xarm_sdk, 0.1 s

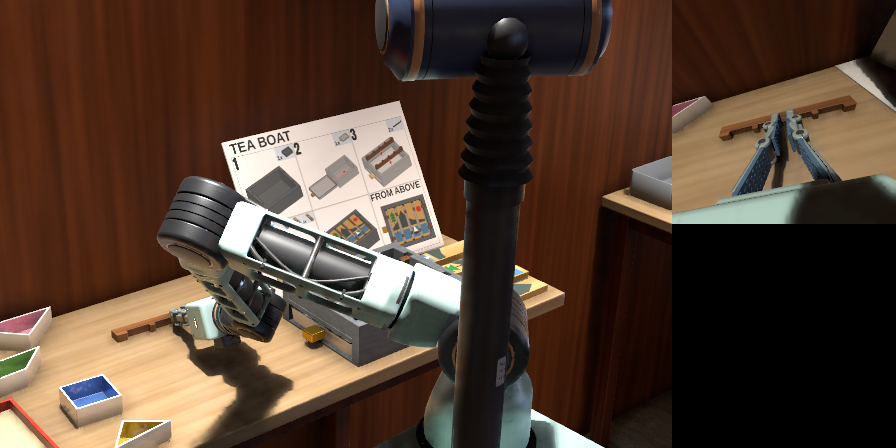R 704 -22 24, 90 -12 -41, -12 -99 2, 9. Base. Camera -718 921 943, 68 -62 -40, -67 -74 1
arm.set_servo_cartesian([704.0, -22.0, 24.0, 177.7, -65.5, -4.8])
arm.set_gripper_position(58)
base.move(0.0, 0.0, 0.0)

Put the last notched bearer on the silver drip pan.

arm.set_servo_cartesian([700.1, -18.8, 54.5, 178.8, -60.0, -5.4])
arm.set_gripper_position(0)
